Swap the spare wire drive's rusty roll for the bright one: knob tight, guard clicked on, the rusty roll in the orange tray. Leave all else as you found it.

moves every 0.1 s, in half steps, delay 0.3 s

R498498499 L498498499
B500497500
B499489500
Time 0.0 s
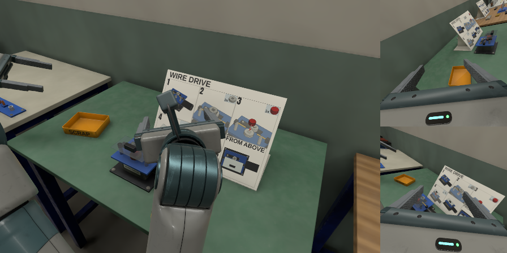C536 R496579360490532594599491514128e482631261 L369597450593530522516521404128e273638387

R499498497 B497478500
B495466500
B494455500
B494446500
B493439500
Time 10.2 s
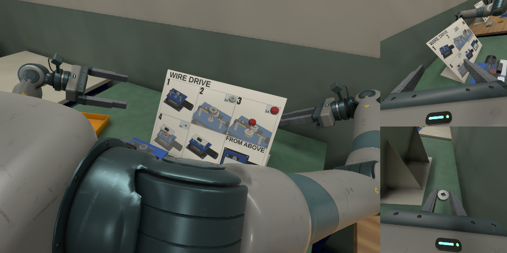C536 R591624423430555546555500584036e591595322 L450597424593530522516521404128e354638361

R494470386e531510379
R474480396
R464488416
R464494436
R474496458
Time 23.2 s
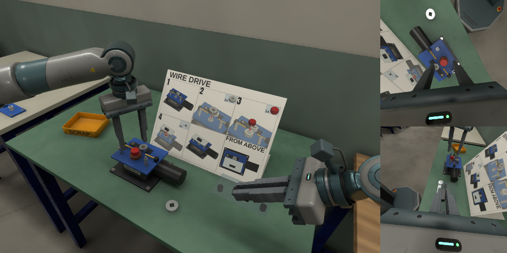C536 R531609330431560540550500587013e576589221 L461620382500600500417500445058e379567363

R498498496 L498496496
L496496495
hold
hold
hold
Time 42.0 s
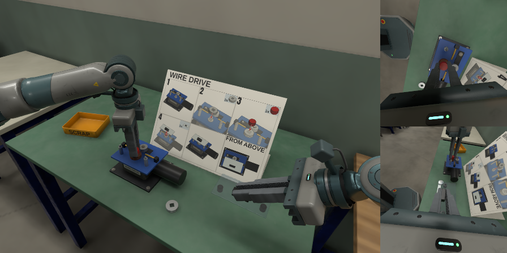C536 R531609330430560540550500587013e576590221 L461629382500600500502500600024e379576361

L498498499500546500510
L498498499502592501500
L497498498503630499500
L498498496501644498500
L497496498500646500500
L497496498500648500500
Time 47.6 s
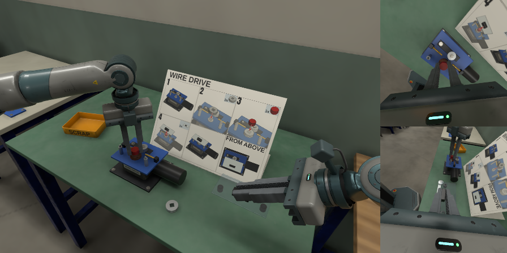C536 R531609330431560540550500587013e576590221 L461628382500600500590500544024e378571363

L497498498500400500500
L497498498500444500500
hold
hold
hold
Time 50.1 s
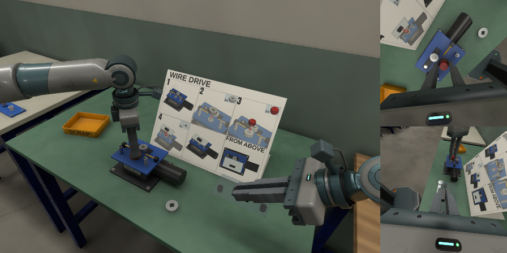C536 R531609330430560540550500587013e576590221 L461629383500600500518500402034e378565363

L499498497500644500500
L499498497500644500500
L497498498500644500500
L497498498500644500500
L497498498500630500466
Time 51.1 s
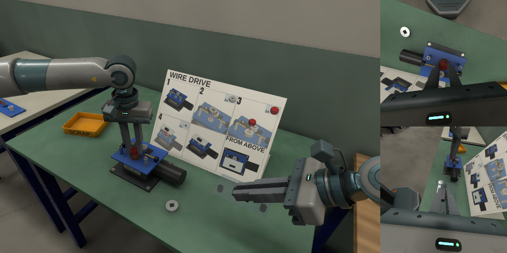C536 R531609330430560540550500587013e576590221 L461628382500600500400500506023e377561364

L498498499500364500500
L497498498500364500500
L497498498500364500500
L497498498500364500500
L497498498500364500500
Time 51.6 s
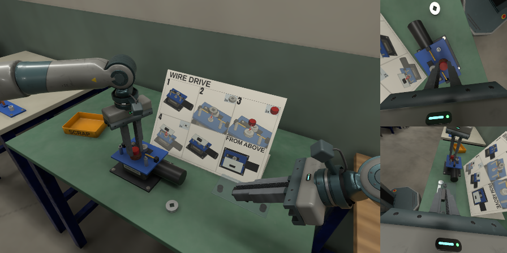C536 R531609330431560540550500587013e576590221 L461628382500600500431500428023e377563364

L497498498500364500500
L497498498500364500500
L497498498500364500500
L497498498500364500500e511518497
L497498498500364500500
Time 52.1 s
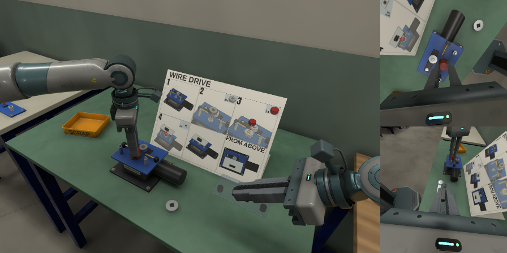C536 R531609330431560540550500587013e576590221 L461628382500600500520500402023e377565364

L497498498500364500500
L497498498500362500500
L497496498500364500500
L497496498500364500500
L497494498500364500500
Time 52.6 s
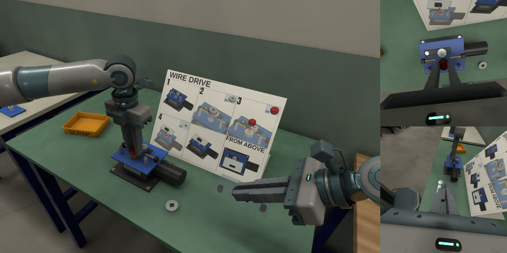C536 R531609330430560540550500587013e576590221 L461628383500600500592500460023e378567363

L498494496500364500500
L499494497500370500500
L498496499500406500500
L498496499500448500500
hold
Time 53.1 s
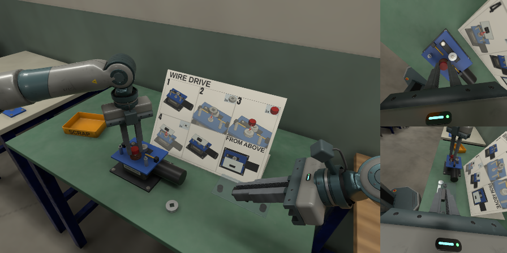C536 R531609330431560540550500587013e576590221 L461628382500600500585500552023e378570363

hold
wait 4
L497498498
hold
hold
L497484498
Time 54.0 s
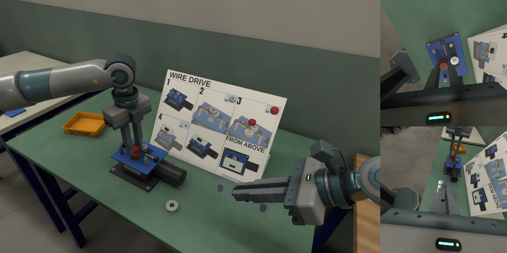C536 R531609330430560540550500587013e576590221 L461628383500600500565500576023e378571363

L493470500
L480452506500504500500
L459446517500510500500e466454510
L427456533500520500500e436454513
L398476546500530500500
L382506553498536499500
L385532552498538499500
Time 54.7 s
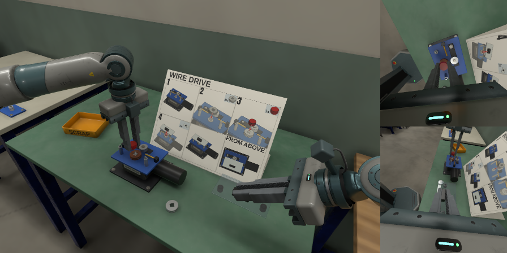C536 R531609330430560540550500587013e576590221 L458622384500600500566500575023e376567363

L403570544500538500500
L427598533500538500500
L447614522502536501500
L460612516502534501500
L470598510502528501500
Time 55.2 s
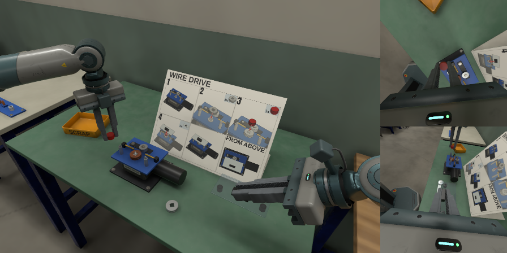C536 R531609330431560540550500587013e576590221 L438624394500600499582500557023e358565365

L478582505500524500500
L486558503
L493542500501508498523
hold
L498510499
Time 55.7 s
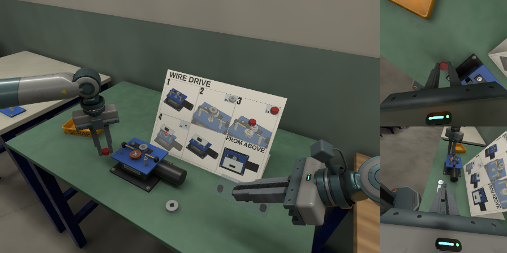C536 R531609330431560540550500587013e576590221 L430645398499600500593501537023e352576363

hold
hold
hold
L499480497
L499460497503502499500
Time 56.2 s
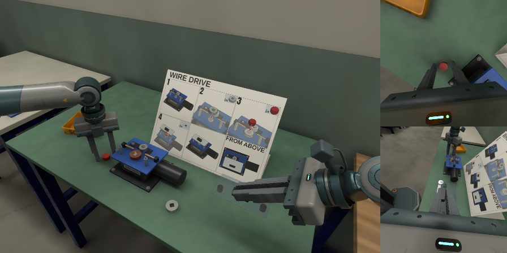C536 R531609330430560540550500587013e576590221 L429651398500600500594500534046e351579363

L502440497510510499500
L506434494518520497500
L509432493528530496500
L511432493532534494500
L514434492535536493500
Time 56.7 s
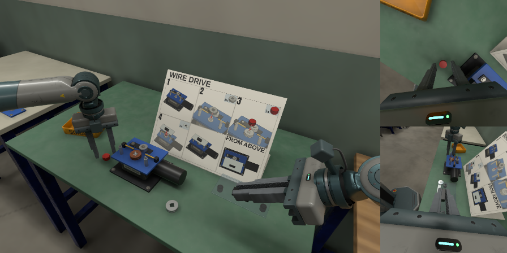C536 R531609330430560540550500587013e576590221 L429645398500600503595499532046e351577363

L517434491535536493500
L518436490535536493500
L521436489535536493500
L527440486535536493500
L534448483536538494500
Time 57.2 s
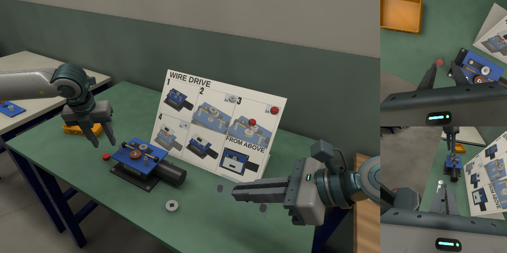C536 R531609330430560540550500587013e576590221 L432632397508597525599490507046e344570364

L543460479536538494500
L549472476536538494500
L555480475535536493500
L558486474535536493500
L560490473536536491500e507516500
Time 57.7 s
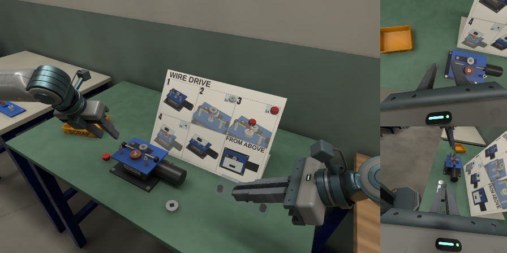C536 R531609330430560540550500587013e576590221 L439621394521587544597488478046e340566364

L560492473536536491500
L560492473536538491500
L559494472535536493500
L555500475532534494500
L549504476529530494500
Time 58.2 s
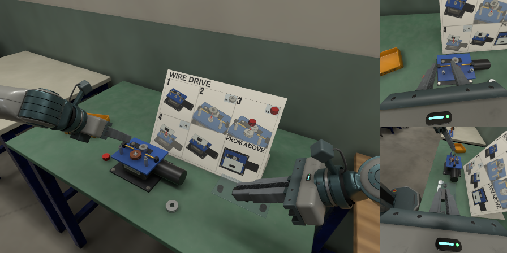C536 R531609330430560540550500587013e576590221 L452619389539573557587492451046e341569364

L534506483519520495500e508518498
Le503510499
L503500495504504498500
hold
hold
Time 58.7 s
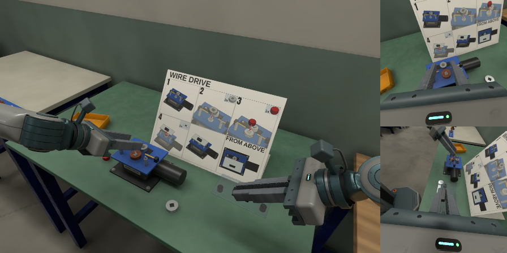C536 R531609330431560540550500587013e576590221 L462620384553559560575500434046e343574363

hold
L498512499
L500526500
L498544499
L498548499
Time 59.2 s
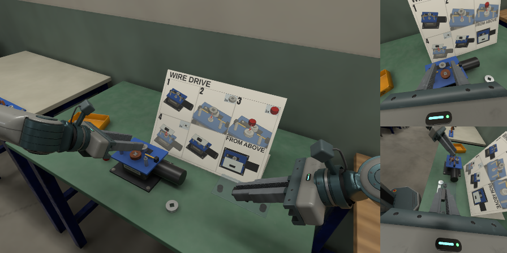C536 R531609330431560540550500587013e576590221 L462620384554558560574500433046e343575363

L497544498e502530492
L498532499e503520495
L498520499
hold
hold
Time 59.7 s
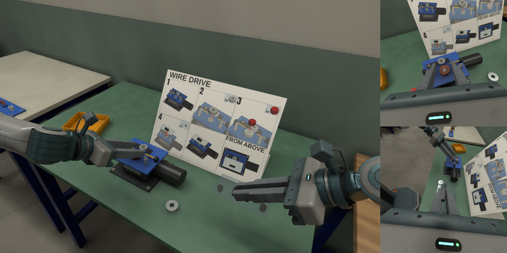C536 R531609330431560540550500587013e576590221 L462628384554559560574500433046e343581361

L497498498500500500460
L497498498500500500460
L497498498500500500460
hold
hold
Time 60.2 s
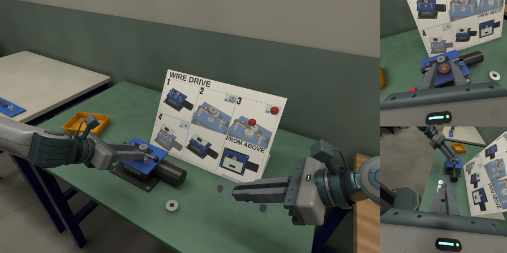C536 R531609330430560540550500587013e576590221 L462630384554559560574500433036e343582361

hold
L497486498
L497476498
L497464498
L496460500
L493450503e498466508
L488442509e493456508
L467444531500498500500e469450505
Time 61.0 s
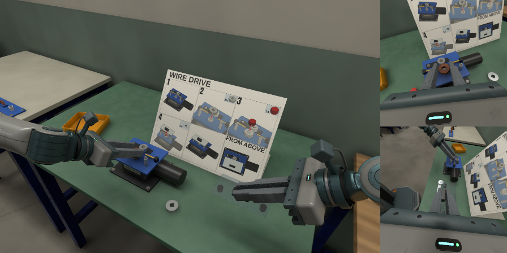C536 R531609330430560540550500587013e576590221 L462627384554559560574500433035e343581361

L440454557500496500500e439456496
L417474580e412466487
L402490593501496498500e403476479
L399506598501496498500e409482476
L398516600501494498500
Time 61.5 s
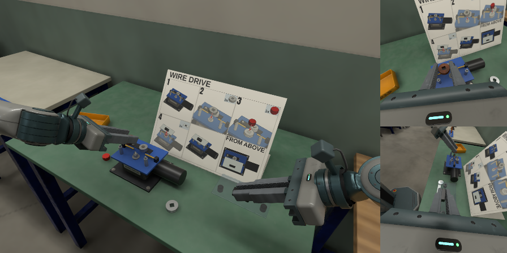C536 R531609330430560540550500587013e576590221 L457617390553559561575500434035e338572362

L399526598
L399532598500494500500
L400534596e443500475
L399534598502494501500e452496478
L400534596e460496481
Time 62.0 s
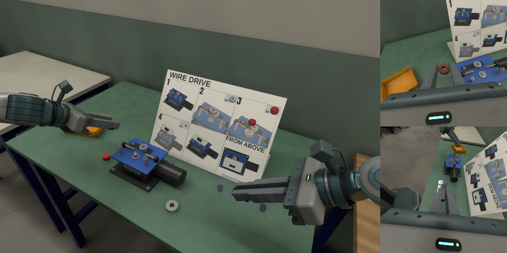C536 R531609330431560540550500587013e576590221 L437620411552559562577500436035e320569358

L400534596500494500500e464494483
L401534595e473496486
L402534593501494498500e482492491
L410530584e492490498
L421528574502496501500e497496498
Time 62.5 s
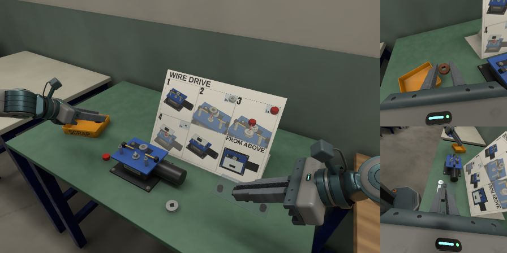C536 R531609330431560540550500587013e576590221 L417628431550559564579500439035e309569353

L437526558e503500502
L453524544e510504506
L471518525500498500500e509502505
Le509504505
hold
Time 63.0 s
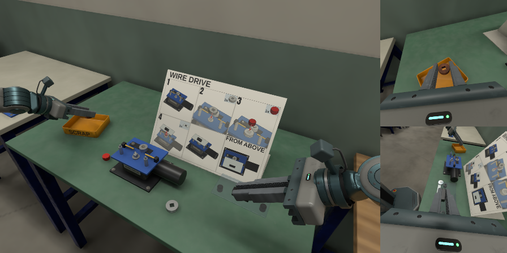C536 R531609330431560540550500587013e576590221 L401634447548559565580500440035e306567352

hold
hold
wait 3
L499498497
hold
hold
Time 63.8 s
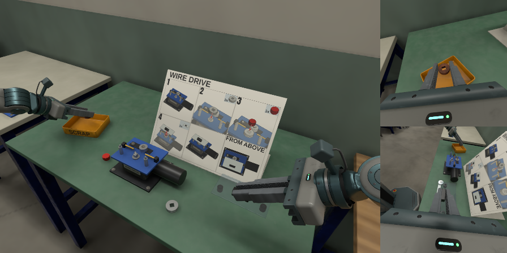C536 R531609330431560540550500587013e576590221 L399636450548559565581500441035e307568352

L498514496
L497530493
L497550493e510536499
L499556495e511542497
L498548496e513534501
L497536498501498498518e510530499
L497520498
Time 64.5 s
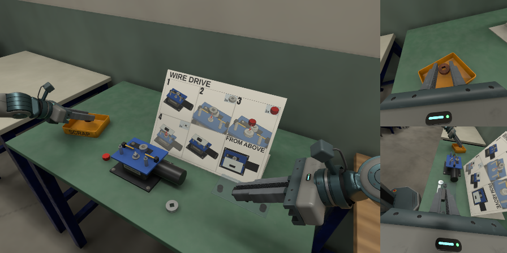C536 R531609330431560540550500587013e576590221 L399642449548559565581500441035e307571352

hold
L498502496500500500500
hold
hold
L498498499
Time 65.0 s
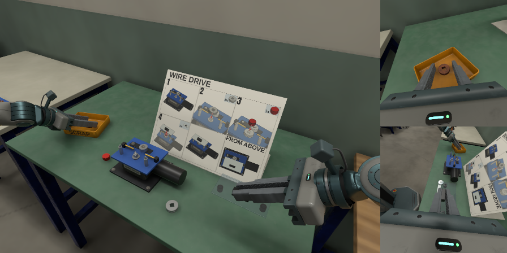C536 R531609330431560540550500587013e576590221 L399648449548558566581500441053e308576351

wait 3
L498482499
L499462497
L500432496
L506410490500502500508
L527404467500510500500e488432504
L553410443500516500500e494436506
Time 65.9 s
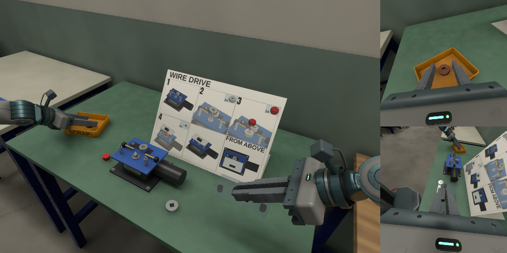C536 R531609330431560540550500587013e576590221 L399646449548558566581500441053e308575351

L575430419500522500500e498452503
L588444404500524500500e502470504
L594454398500524500500e511474509
L598458396500524500500
L597460397500524500500
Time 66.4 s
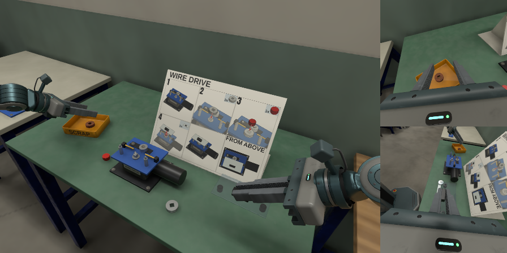C536 R531609330430560540550500587013e576590221 L406629442552558563577500436061e305563352

L597458397500524500500
L595458396498526499500e534480518
L596458395498526499500e537474520
L595462396498526499500e545474522
L596470395500524500500e553482525
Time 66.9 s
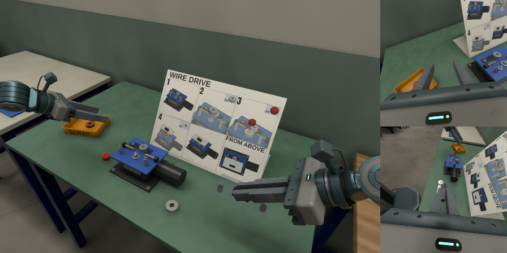C536 R531609330430560540550500587013e576590221 L425620421561558553565501424061e308560353

L599480394500524500500e557496525
L600486392500524500500e563500527
L600494392500524500500e571510526
L600496392501524498500e573510526
L600496392501524498500e576508525
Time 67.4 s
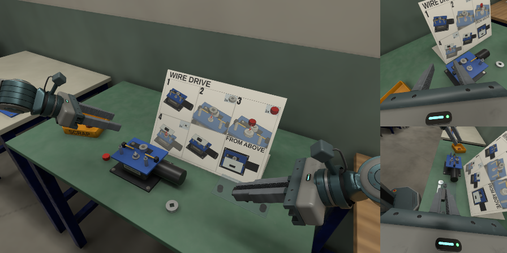C536 R531609330430560540550500587013e576590221 L445613400569559542551501414061e316556357

L600500392498526499500
L597504393498524499500
L596510395500524500500e589518519
L591530399500524500500e589532514
L587550405500524500500e590544510
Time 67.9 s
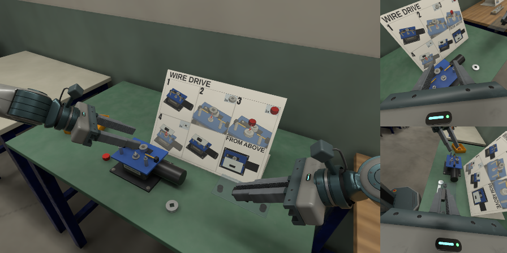C536 R531609330431560540550500587013e575590221 L466613379576558530536501407061e331558362

L579574415500524500500e587560503
L570586423499522497500e574570498
L554588437501522498500
L542586450499518497500
L524576468500514500500
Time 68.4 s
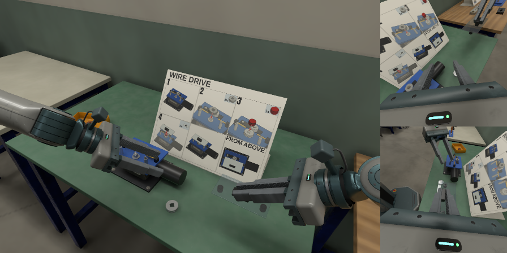C536 R531609330431560540550500587013e576590221 L485620359579559516520500402061e350565365

L515562479500510500500
L506538490
hold
hold
L497500498
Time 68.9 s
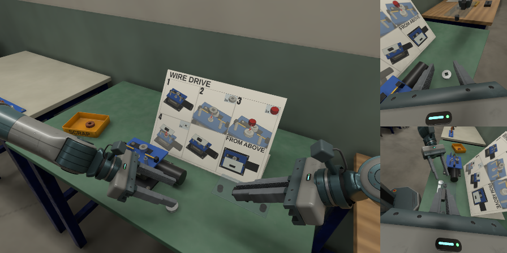C536 R531609330431560540550500587013e576590221 L494637349581558506508500400061e359577363

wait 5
L497496501
hold
hold
L497498498
hold
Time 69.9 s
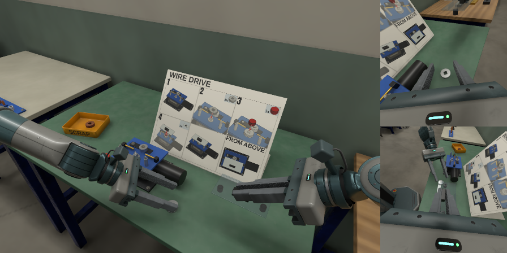C536 R531609330430560540550500587013e576590221 L494640349581558506507500400061e359579363

hold
L498510496500500500485e505504499
L498524496e505516496
L499538495e504528493
L498542496e503536490
L497536498e502530492
L497528498e501522494
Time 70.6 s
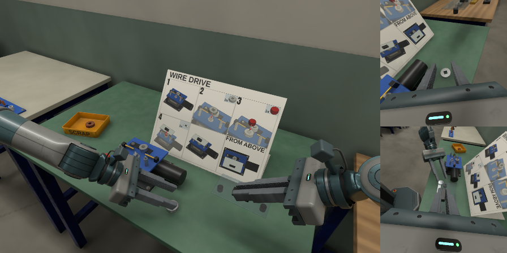C536 R531609330431560540550500587013e576590221 L494641349581559506507500400046e359580363

Le502512497
hold
hold
L498500499500500500460
L498498499500500500460
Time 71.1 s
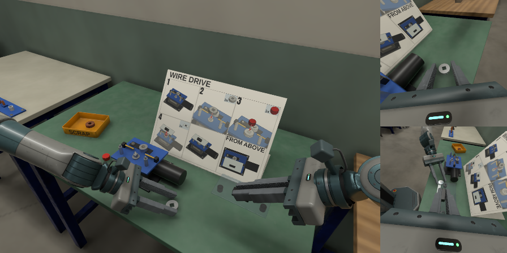C536 R531609330431560540550500587013e576590221 L494648348581558505507500400046e359585361

L498498499500500500464
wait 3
L496482500500498500500
L492462505500494500500e496478507
L482434515500484500500e482478506
L472416527501470498500e476484504
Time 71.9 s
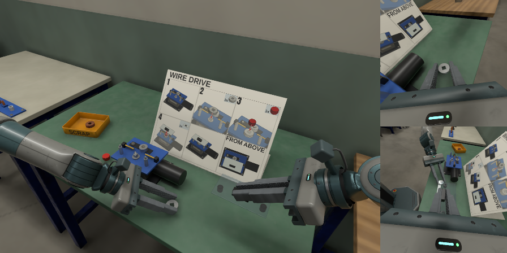C536 R531609330430560540550500587013e576590221 L494649348581559505507500400035e359586361

L460402539501460498500
L452398548501454498500
L448398555500452500500
L443404559500450500500e487474506
L435420568500448500500e487472506
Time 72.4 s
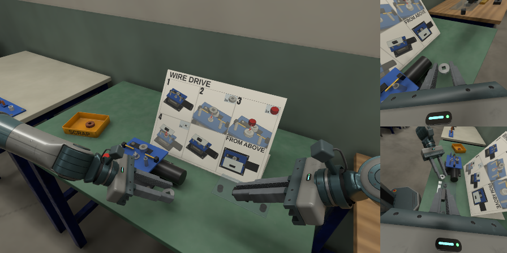C536 R531609330430560540550500587013e576590221 L490637352579559516520500402035e356583362

L429438576501448498500e484476504
L422460584501450498500e479490499
L419480589500450500500
L420500587500452500500
L426514579502456501500
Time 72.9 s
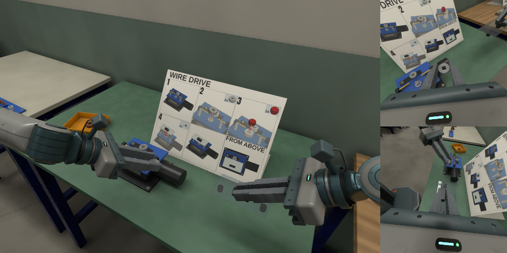C536 R531609330430560540550500587013e576590221 L479619365569559542552500415035e351578363

L444526558502466501500
L462534536502478501500e497524493
L481526516
hold
L496504500
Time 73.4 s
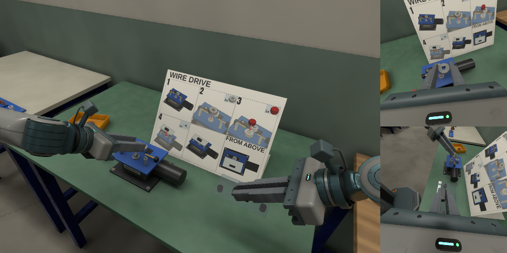C536 R531609330431560540550500587013e576590221 L464619382553559562576500435035e347581362

hold
hold
hold
L498512499
L498526499
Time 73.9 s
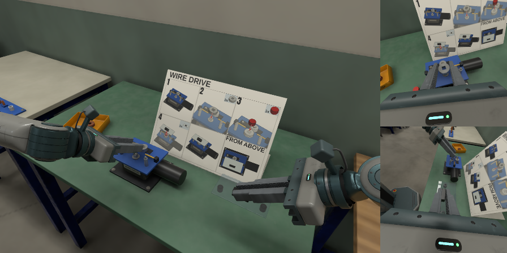C536 R531609330430560540550500587013e576590221 L462623384549559564579500439035e346583361

L498534496
L498530496
L498524496
L497520498
L498514499
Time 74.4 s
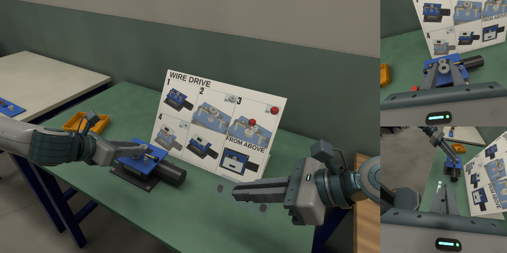C536 R531609330431560540550500587013e576590221 L462627384549559564579500439035e346585361

hold
L498500499
hold
hold
L497500498500498500511
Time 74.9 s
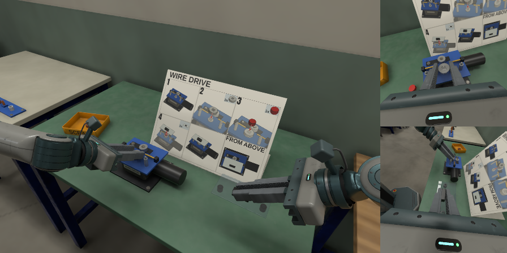C536 R531609330431560540550500587013e576590221 L462630384550558564579500439035e346588360

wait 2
L498498499
L498488499
L498472499e502476508
L493450500497500501500
L484430504493498503500
